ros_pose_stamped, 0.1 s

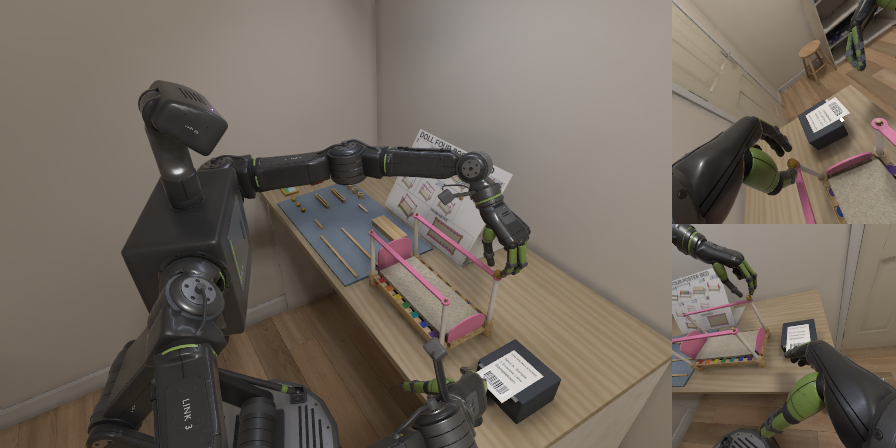R 448 -287 180, -26 71 -66, 97 18 -18, 96, tips 15 -12 123, 21 106 124, 4 106 125, -13 107 122, -28 104 102. L 650 -62 224, 2 -3 -100, -46 89 -3, 24, tips 15 -27 124, 23 -66 125, 6 -66 125, -10 -40 66, -21 -39 59. Base. Camera 271 -718 839, 4 82 -57, 99 -10 -7
right_pose: {position: {x: 0.4485, y: -0.2871, z: 0.1796}, orientation: {x: -0.608, y: -0.678, z: -0.196, w: 0.364}}
right_gripper: {position: 0.0960}
right_thumb: {thumb_x: 0.0150, thumb_y: -0.0120, thumb_z: 0.1231}
right_index: {index_x: 0.0211, index_y: 0.1056, index_z: 0.1242}
right_middle: {middle_x: 0.0040, middle_y: 0.1063, middle_z: 0.1253}
right_ring: {ring_x: -0.0125, ring_y: 0.1067, ring_z: 0.1216}
right_little: {little_x: -0.0281, little_y: 0.1044, little_z: 0.1022}
left_pose: {position: {x: 0.6500, y: -0.0623, z: 0.2236}, orientation: {x: -0.237, y: 0.971, z: -0.015, w: 0.005}}
left_gripper: {position: 0.0238}
left_thumb: {thumb_x: 0.0153, thumb_y: -0.0273, thumb_z: 0.1243}
left_index: {index_x: 0.0233, index_y: -0.0659, index_z: 0.1255}
left_middle: {middle_x: 0.0065, middle_y: -0.0664, middle_z: 0.1253}
left_ring: {ring_x: -0.0098, ring_y: -0.0403, ring_z: 0.0655}
left_little: {little_x: -0.0211, little_y: -0.0394, little_z: 0.0590}
base: {forward: 0.0000, left: 0.0000, turn_left: 0.000}

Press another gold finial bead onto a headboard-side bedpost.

right_pose: {position: {x: 0.4483, y: -0.2876, z: 0.1797}, orientation: {x: -0.608, y: -0.678, z: -0.196, w: 0.364}}
left_pose: {position: {x: 0.6423, y: -0.0515, z: 0.2454}, orientation: {x: -0.241, y: 0.970, z: -0.014, w: 0.004}}
left_gripper: {position: 0.0242}
left_thumb: {thumb_x: 0.0155, thumb_y: -0.0268, thumb_z: 0.1243}
left_index: {index_x: 0.0233, index_y: -0.0661, index_z: 0.1255}
left_ring: {ring_x: -0.0098, ring_y: -0.0404, ring_z: 0.0658}
left_little: {little_x: -0.0212, little_y: -0.0386, little_z: 0.0597}
base: {forward: 0.0000, left: -0.0001, turn_left: 0.000}
